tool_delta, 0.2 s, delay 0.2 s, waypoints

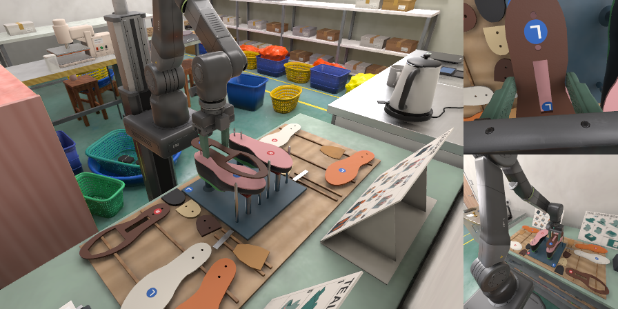R -61 446 691, -1 100 0, 72 1 69, 62. Base. Camera 650, -2 56 83, 100 3 0

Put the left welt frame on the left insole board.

R503501521500500501499 B500500500
